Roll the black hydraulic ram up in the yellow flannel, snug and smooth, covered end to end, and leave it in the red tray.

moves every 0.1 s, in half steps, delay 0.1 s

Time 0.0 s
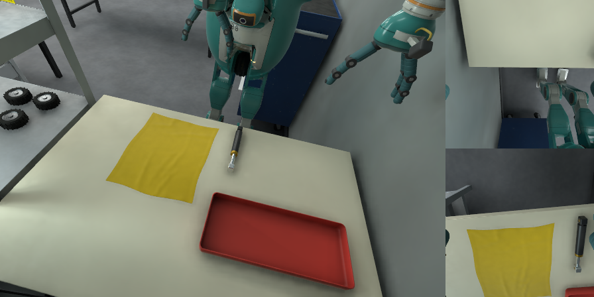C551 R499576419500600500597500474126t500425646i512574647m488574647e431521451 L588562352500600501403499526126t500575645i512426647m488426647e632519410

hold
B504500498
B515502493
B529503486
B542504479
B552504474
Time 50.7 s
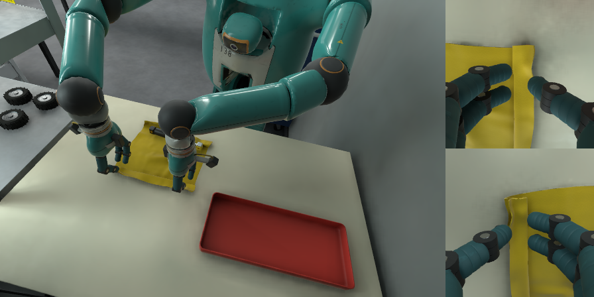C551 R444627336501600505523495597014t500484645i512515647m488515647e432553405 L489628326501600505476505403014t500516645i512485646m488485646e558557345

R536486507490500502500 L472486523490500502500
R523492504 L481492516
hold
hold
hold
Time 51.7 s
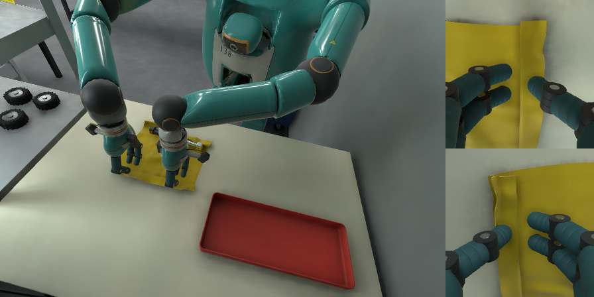C551 R450632337500600500524500597014t500484645i512515647m488515647e429555407 L485632329500600500476500403014t500516645i512485646m488485646e555558347

R500518500t500497500i500503500m500503500 L498516499t500503500i500497500m500497500
R500510497503500500500 L500508497
R500506497t500494501i500504500m500504500 L498504496503500500500t500505500i500496500m500496500
R500504494t500492502i500504500m500504500 L498502493t500506501i500497500m500496500
R498504493t500490502i500504500m500504500 L498502493t500509501i500496500m500496500
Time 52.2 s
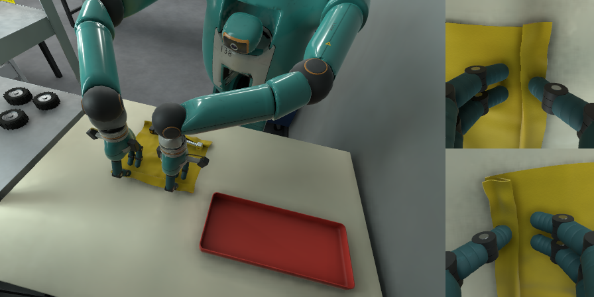C551 R450634337500600502524498597017t500484644i512518647m488518646e431557406 L484635328500600503477503403018t500517644i512482646m488482646e553560349

R497504492t500488502i500504500m500505500 L499502492t500510501i500496500m500496500
R497506492t500488502i500504500 L499502492t500511501i500496500m500496500
R498506493t500486501i500505500m500505500 L499502492t500512501i500495500m500495500
R498506493t500487501m500504500 L497502492t500512501i500495500m500495500
R498506493t500486501i500505500m500505500 L497502492t500511501i500495500m500495500
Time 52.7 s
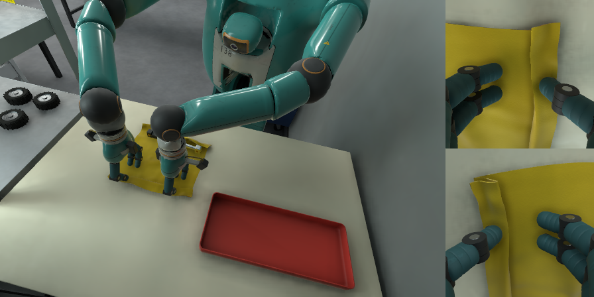C551 R449634335500600502524498597034t500473645i512524647m488524647e433557405 L484635327500600503476503403035t500528645i512476646m488475647e552560349

R497506495t500487501i500505500m500505500 L499502492t500511501i500494500m500494500
R497506495t500488501i500505500m500505500 L499502492t500509501
R495506493t500487501i500506500m500506500 L498502493t500510501i500494500m500494500
R497506492 L498502493t500507501m500496500
R498506493t500490501i500506500m500506500 L498502493t500508500i500494500m500495500
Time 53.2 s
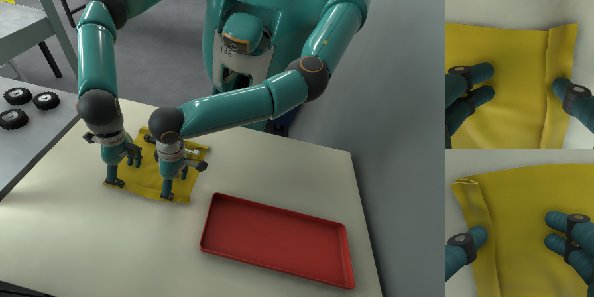C551 R449634333500600501524499597054t500460645i512531647m488532647e434557404 L484635325500600502477502403054t500540645i512468646m488468647e551560350

R498506496t500493500 L498504493t500505500i500496500m500496500
R497506495t500492500i500506500m500506500 L499504492t500506500i500495500m500494500
R498506493t500495500 L499502492t500504500i500496500m500496500
R498504493t500497500 L498502493t500503500
Rt500499501 Lt500501500
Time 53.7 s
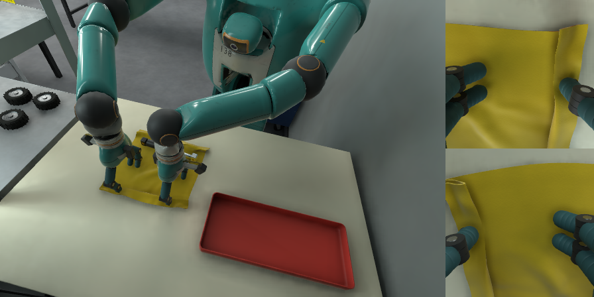C551 R448634331500600501524499597068t500453645i512538647m488538647e436557402 L483635323500600502476502403067t500546645i512462646m488462647e550560351

R498502499t500501501 L500500497t500499500
R499488502t500502501 L501486498t500498500
R500474500t500503500 L501472498498500499500t500497500
R500462497t500504500 L498462499t500496500
R500464500500500500500t500504500 L500464500
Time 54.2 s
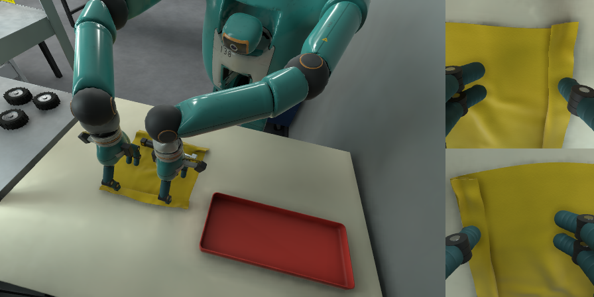C551 R448630331500600502524498597066t500456646i512539647m488539647e436556402 L483631323501600501476502403065t500544645i512461646m488461647e550558350

R500480503t500503500 L502480501
hold
Lt500499500
hold
R498502499 L498502499
R498514493497500500500 L498514496497500500500
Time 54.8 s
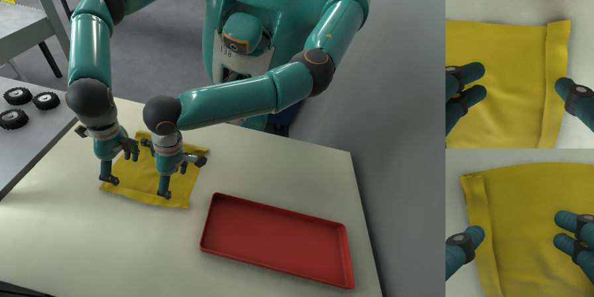C551 R448626331500600502524498597063t500459646i512539647m488539647e434553403 L483627323501600502476502403063t500541645i512461646m488461647e551555349

R499526489494500500500 L498528493495500503500
R499530489494500500500 L498532493496500502500
R498526490496500502500 L500526494497500500500
R498520496 L498518499
R500516500 L500514500
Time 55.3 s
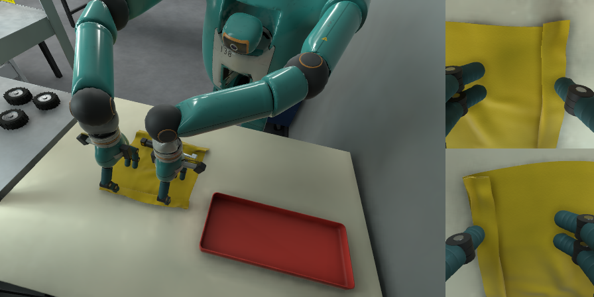C551 R448632329500600498524502597063t500459646i512539647m488539647e436556402 L483633321500600499476499403062t500541645i512461646m488461647e550558350

R500514500 L500512500
R500512500 L500512500
R500508500 L500508500
hold
hold
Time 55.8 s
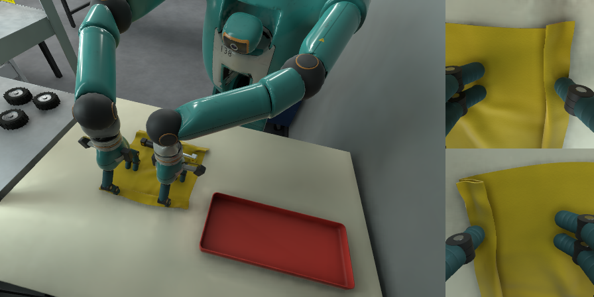C551 R448634329499600498524502597063t500459646i512539647m488539646e437558402 L483635321500600498476498403063t500541645i512461646m488461646e549559351

R500508503t500498499i500504500m500504500 L502506501t500503500i500496500m500496500
R502508504t500496499i500506500m500506500e492496503 L502506504t500504500i500494500m500494500
R500508506t500495499i500509500m500508500 L502506507t500505500i500492500m500491500
R501508508t500497500 L502506507t500503500i500493501m500492501
R501508508t500496501i500511501m500511501 L503506505t500505500i500490501m500489501
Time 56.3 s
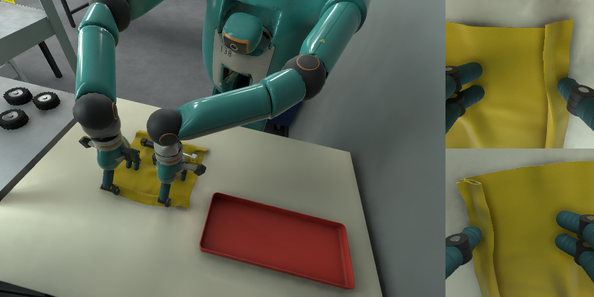C551 R448634329500600498524502597069t500456645i512542646m488542646e437557402 L483635322500600499476499403069t500544645i512458646m488458646e550559351

R501506508m500509501 L502506507t500503500
R501508508t500495500i500511500m500512500 L502506507t500505500i500489500m500489500
R499508507t500496500i500509500m500509500 L502506507t500505500i500491499m500490499
R499508507t500494500i500510499m500510500 L502506507t500506500i500490499m500490499
R501508508t500495500i500508499m500508500 L502506507t500505500i500492499m500492499
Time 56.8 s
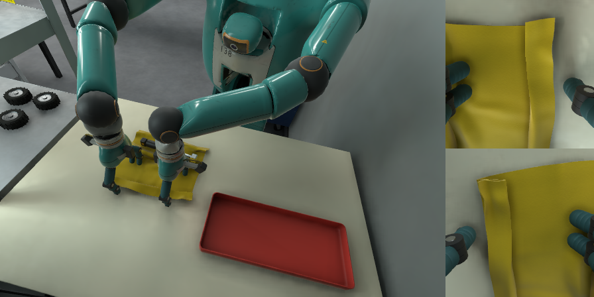C551 R448634331500600499524501597087t500450646i512554646m488554646e435557403 L483635324500600499476499403087t500550645i512446646m488446647e551559350

R501506508t500495500i500507500m500507500 Lt500505500i500493500m500493500
R501506508t500495500i500506500m500506500 L502504504t500505500i500495500m500495500
R500506506t500495500i500500501 L502504507t500505500i500496500m500496500
R499506507t500494500i500499501m500505500 L502504507t500506500i500495500m500496500
R501506508500500500500m500503500 L502504507i500497500
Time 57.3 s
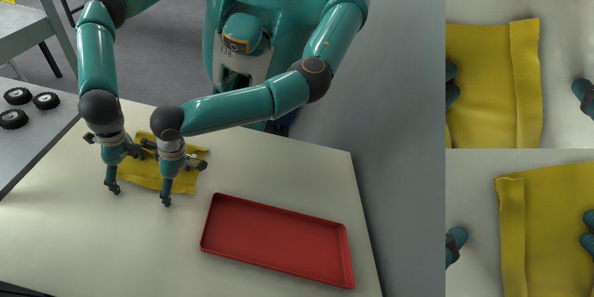C551 R449634332500600499524502597105t500442646i512564646m488564646e433557404 L484635325500600499476499403104t500558646i512436646m488436646e552560349

R501506508t500494500i500501501m500504500 L502504507t500506500i500496500m500496500
R502506507m500499500 L502504507t500504500m500498500
R502506507i500501500m500496500 Li500499501
R500506506 L502504504i500501501m500501501
Li500503501m500502501
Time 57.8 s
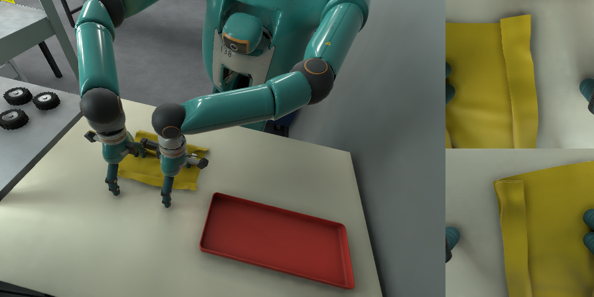C551 R449634334500600499524501597113t500435646i512564647m488566646e432557405 L484635327500600499476499403116t500565646i512431646m488432646e553560348

Li500503501m500503501
Rm500499501 Li500504501m500504501
Rt500503500i500497501m500496501 L500504500m500504501
R498502496496500502500t500504501i500496501m500495501 L498502496496500502500t500498501m500504501
R497500492490500502500t500503500i500496500m500496500 L498498490492500503500t500498500i500504500m500504500
R496500489490500502500t500503500i500495500m500495500 L496498486490500502500t500497500i500505500m500506500
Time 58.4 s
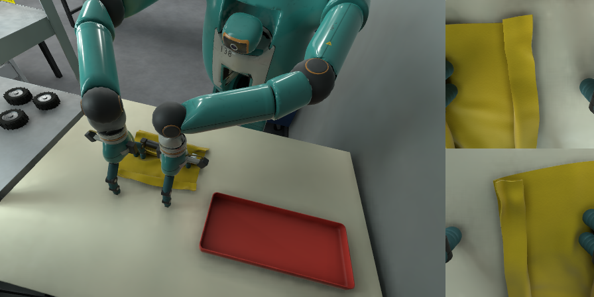C551 R449634334499600498524503597109t500437646i512564647m488563646e432557405 L484635327499600498476498403114t500564646i512433646m488434646e554560348

R495500488490500502500i500495500m500494500 L496500486490500502500i500505500m500506500
R496500486490500502500t500502499i500494500m500494500 L496500486490500502500t500498499i500506500m500505500
R496502489493500502500t500503500i500494501m500493501 L497500485492500501500t500498500i500506501m500506501
R496504486494500500500t500502500i500493501 L496502483t500498500i500507501m500506501
R496504486t500506500i500493501m500493501 L496504483t500494500i500506500m500506500
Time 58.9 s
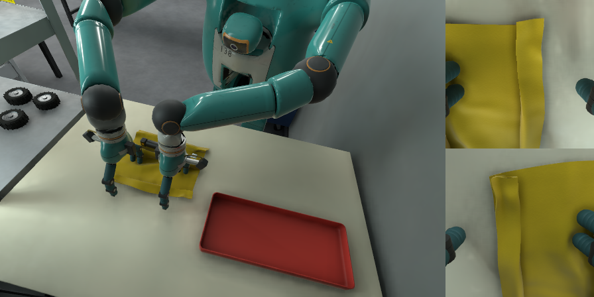C551 R448633330498600491524509597099t500441646i512558646m488557646e431556406 L483634323498600491476490403103t500561645i512440646m488441646e554558348

R495506488i500494500 L497506485499500502500t500497500i500506500m500506500
R495506488t500506500i500495500m500495500 L497506485t500494500i500505500m500506500
R496506486499500502500t500507500i500494500m500495500 L496506483t500498500i500506500m500506500
R496502486t500505500i500491500m500491500 L495502485t500494500i500510501m500509501
R498484493t500508500i500487500m500487500 L498482493t500491500i500514501m500513501
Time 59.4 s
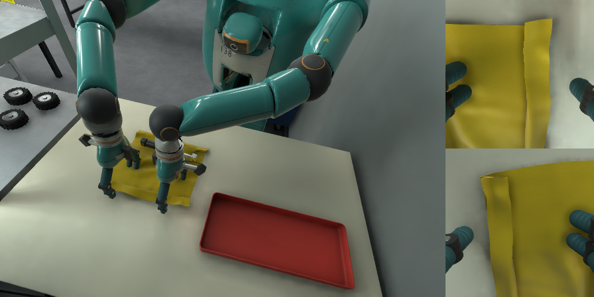C551 R447633327498600490524510597084t500450646i512551646m488551646e434557404 L482634319498600491476491403091t500555646i512446646m488448646e551558349

R500462500500500500500t500507500i500487500m500487500 L502460501500500500500t500491500i500513501m500513501
R499452510t500507500i500487500m500488500 L505452512t500492500i500512500m500512500
R502464523503500500500t500506500i500488500m500488500 L509464523503500500500t500494500i500512500m500512500
R503482537506500500500t500506500i500488500m500488500 L514482533504500498500t500494500i500512500m500512500
R505492546t500511500i500489500m500489500e467484527 L519494542t500493500i500512500m500512500
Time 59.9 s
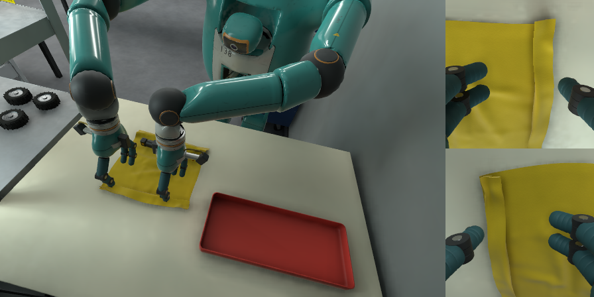C551 R447624330498600491524509597056t500459646i512532646m488533647e430552405 L483625322498600492476491403061t500544646i512465647m488466647e555554346

R506500552504500498500t500512500i500495500m500495500 L522500548504500498500t500489500i500507500m500506500
R506500555t500512500i500496500m500496500 L522500548t500488500i500506500m500506500
R504500556504500498500t500502500 L522500548504500498500t500488500i500504500
R503500555t500504498i500493499m500493499 L524500549504500498500t500499499i500503499m500503499
R504500554504500498500t500502499i500499500m500499500 L522500548504500498500t500495499i500506499m500506499
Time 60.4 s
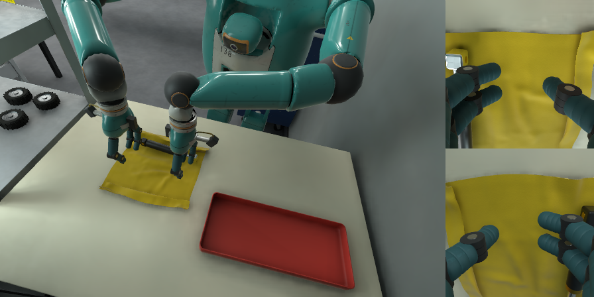C551 R448623345498600494524506597035t500472646i512524646m488524646e421549414 L489624335499600494476494403035t500529646i512476647m488476647e562554343

R507500553504500498500t500508498i500497499m500497499 L521502549504500498500t500499500i500501500m500501500
R506502555504500498500t500501501i500502501m500502501 L522500548504500498500t500493499i500504499m500504499
R504500554504500498500t500501500i500499500m500499500 L522500548t500498500i500498500m500498500
R504500554504500498500t500504499i500496499m500496499 L522500548506500500500t500498500i500501500m500500499
R506500555506500500500t500500501i500501500m500501500 L522502548i500498501m500497501
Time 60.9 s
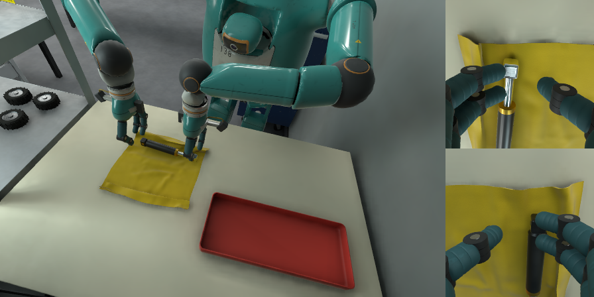C551 R450623359499600497524503597029t500476645i512522646m488522646e414548424 L495624349500600497476497403029t500525645i512479646m488479646e568554341

R504500554 L521500549504500498500
R502500549504500498500e484488528 L521500547
R502500531 L514500527503500500500m500499500
R502500510
hold
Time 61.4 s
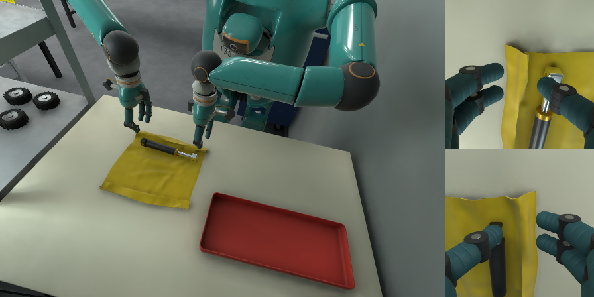C551 R451623371500600500524500597030t500476646i512523646m488523646e409546431 L500623359500600500476500403030t500525645i512478647m488477647e571555340

hold
L462502499500502500500t500502501i500497500m500497500
L426502497500504500500
L413500494500506500500t500502500m500498500
L414502493500506500500
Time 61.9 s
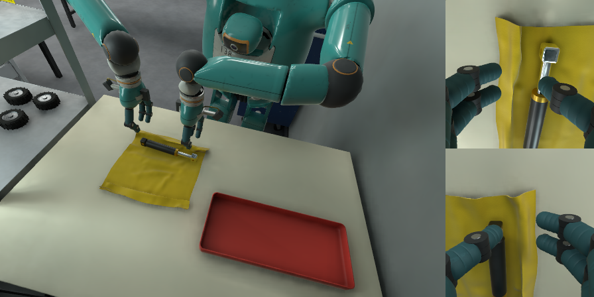C551 R451623371500600500524500597030t500476646i512523646m488523646e409546431 L489624358500600500474500403034t500526646i512475647m488475647e563556343

L419504494500504500500
L426508495499504502500
L450518497
L477530499
L496536499
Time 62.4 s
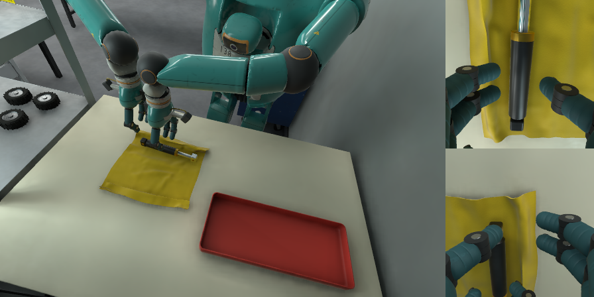C551 R450623371500600500524500597030t500476646i512523646m488523646e409546431 L471628357500600500471500404035t500527645i512475647m488475647e544557353

L501536498
L500528500
L499520502
hold
hold
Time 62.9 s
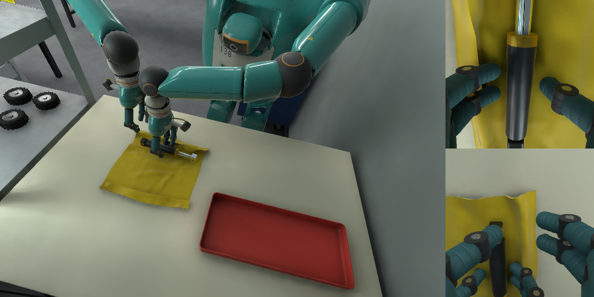C551 R451623371500600500524500597030t500476646i512523646m488523646e409546431 L471634357500600500471500404035t500527645i512475647m488475647e544560355

L501500498t500496500i500505500m500505500
Lt500489500i500511500m500511500
Lt500494500i500505500m500505500
Lt500493498i500506498m500506498
Lt500487494i500511495m500511495
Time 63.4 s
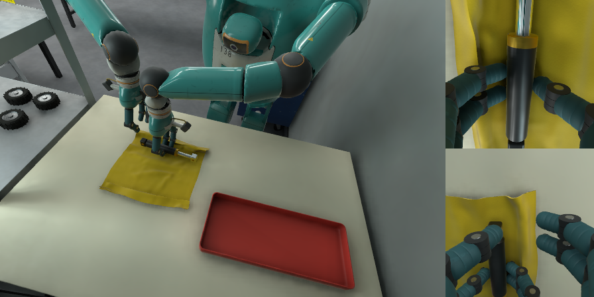C551 R451623371500600500524500597030t500476646i512523646m488523646e409546431 L471634357500600500471500404022t500520645i512481647m488481647e544561354

Lt500478490i500518493m500518493
Lt500478490i500518493m500518493
Lt500478490i500518493
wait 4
L499498502
hold
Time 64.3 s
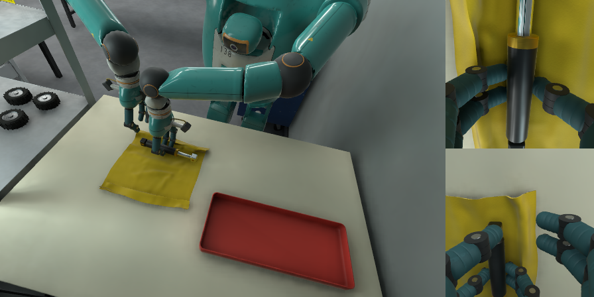C551 R451623371500600500524500597030t500476646i512523646m488523646e409546431 L471635357500600500471500404018t500518644i512483646m488483646e544561355

hold
hold
L501486498
L498478496
L495482485500496500500
L492490475501492498500
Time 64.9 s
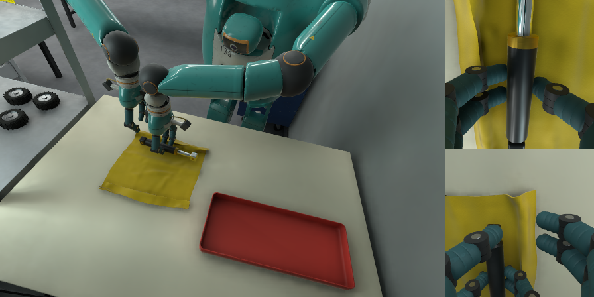C551 R451623371500600500524500597030t500476646i512523646m488523646e409546431 L470632356499600500471500404018t500518644i512483646m488483646e544559354

L489494470500490500500
L489500470500488500500
L493504478
L496508489
L498510496
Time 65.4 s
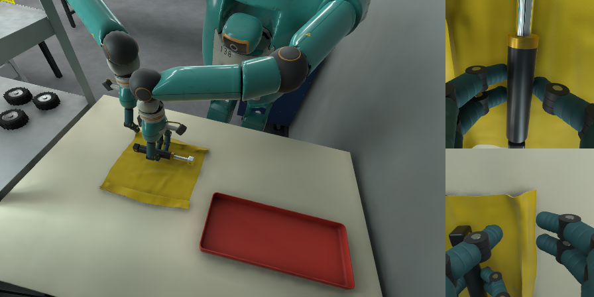C551 R451623371500600500524500597030t500476646i512523646m488523646e409546431 L468632349500600500479500402018t500518644i512483646m488483646e541559356

L500514500t500483493i500513496m500513496
L500510500t500494498i500505499m500505499
Lt500501500i500499500m500499500
Lt500502500i500498500m500498500
Lt500503500i500497500m500497500
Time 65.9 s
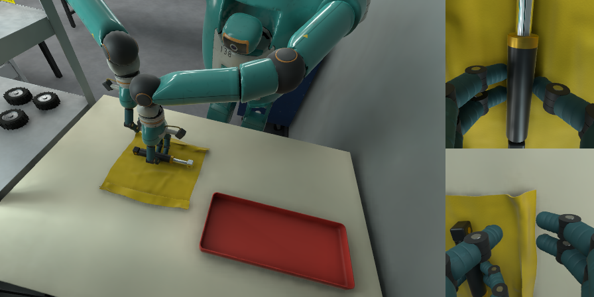C551 R451623371500600500524500597030t500476646i512523646m488523646e409546431 L468634348500600500479500402020t500519645i512482646m488482646e540560357

L500498500500498500500t500503500i500497500m500497500
hold
Li500497500m500498500
Lt500502500m500498500
Li500498500m500498500
Li500498500m500498500
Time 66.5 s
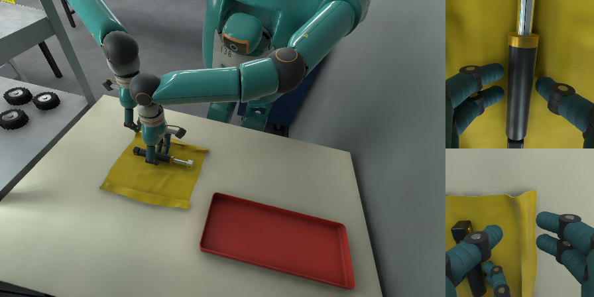C551 R451623371500600500524500597030t500476646i512523646m488523646e409546431 L468634349500600500480500402029t500524645i512477646m488477646e540560357

Lt500501500
Lt500501501
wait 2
R500504500t500502499m500499500 L500476500
R500506500t500506498i500497499m500496499 L504452501t500496500i500504500m500504500
R500508500t500502499i500500501m500499500 L517452504t500496499i500502500m500502500
R500510500t500505499i500496499m500496499 L536470513500502500500t500489496i500508498m500508498
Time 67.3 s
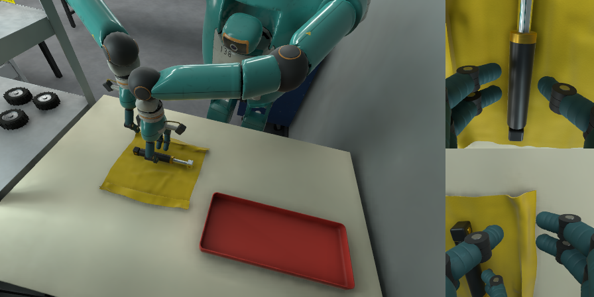C551 R451624371500600500524500597025t500479645i512522646m488521646e409546431 L469627349500600500480500402029t500524646i512477647m488477646e543556354

R500510500t500500501i500499501m500499501 L558486518t500497499i500501500m500501500
R500508500t500502500i500498500m500498500 L576496522500502500500t500493498i500506499m500505499
R500508500t500498501m500501501 L584502525501504498500t500504502i500498501m500498501
R500508500 L583504526501504498500t500498500i500503500m500502500
R500508500 L579514525t500504502i500498501m500498501e569516478
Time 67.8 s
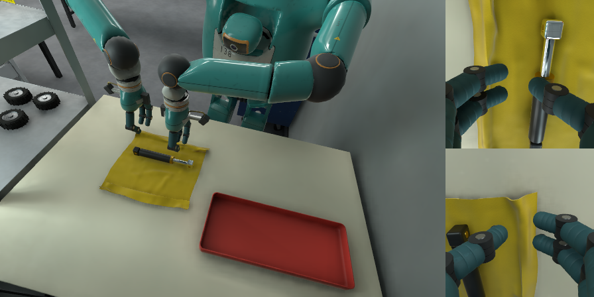C551 R451626371500600500524500597022t500480645i512520646m488519646e410548431 L485625354499600499477499403018t500517644i512482646m488482646e558555345

R500506500 L571522521t500503501
R500504500 L544516514
hold
hold
hold
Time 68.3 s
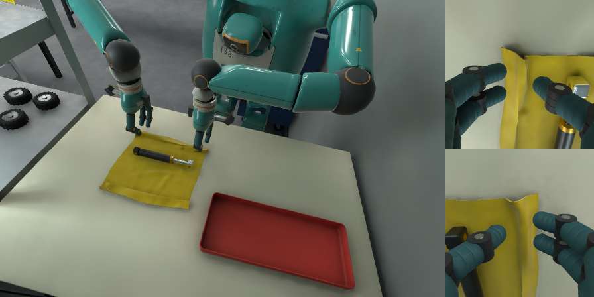C551 R451627371500600500524500597024t500479645i512520646m488520647e410548431 L500628359500600500477500403024t500521645i512480647m488480647e571558341

L500500500500502500500
hold
R502498501
hold
hold
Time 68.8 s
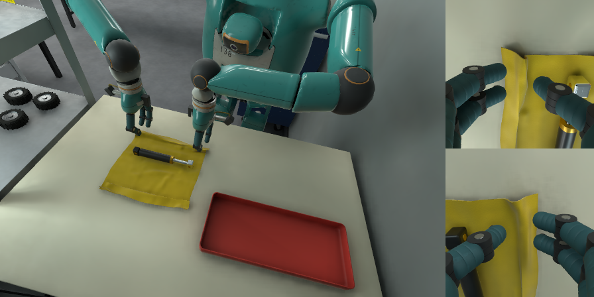C551 R451627371500600500524500597024t500479645i512520646m488520647e410548431 L499628359500600500476500403024t500521645i512480647m488480647e571558341

hold
R498512499 L500514500
R498526499 L499526502
R498530499 L499528502
R498524499 L499522502
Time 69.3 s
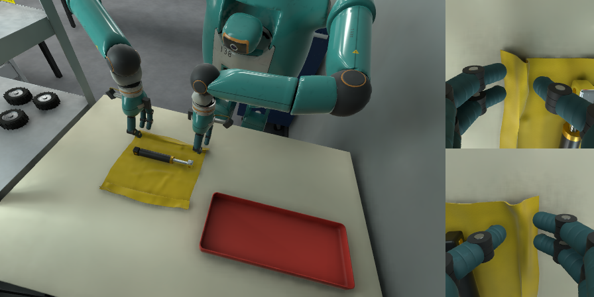C551 R451631371500600500524500597024t500479645i512520646m488520647e410550431 L499632359500600500476500403024t500521645i512480647m488480647e570560342

R498516499 L500518503
R500512500 L500514500
L500508500
hold
R500502500t500504500i500496500m500496500 Lt500496500i500504500m500504500
Rt500505500m500495500 Lt500495500i500505500m500505500
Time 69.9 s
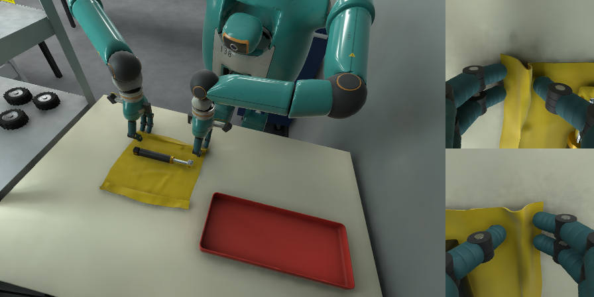C551 R450634371500600500524500597024t500479645i512520646m488520647e411552430 L499635359500600500476500403024t500521645i512480646m488480646e570562342

Ri500496500m500495500
Rt500505500i500496500m500495500 Lt500495500i500505500m500505500
Rt500505500i500496500m500495500 Lt500495500i500505500m500505500
R500502500t500505500i500496500m500495500 L501502498t500495500i500505500m500505500
Rt500505500i500496500m500495500 Lt500495500i500505500m500505500
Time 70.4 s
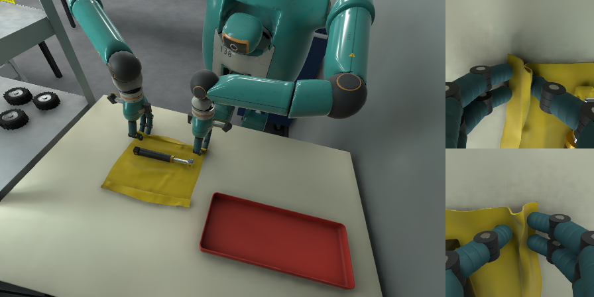C551 R450634371500600500524500597011t500485646i512514646m488513646e411552430 L499635359500600500476500403011t500515645i512487647m488486647e570562342

Rt500505500i500496500m500495500 Lt500495500i500505500m500505500
Rt500505500i500496500m500495500 Lt500495500i500505500m500505500
Rt500505500i500496500m500495500 Lt500495500i500505500m500505500
Rt500505500i500496500m500495500 Lt500495500i500505500m500505500
Rt500505500i500496500m500495500 Lt500495500i500505500m500506500
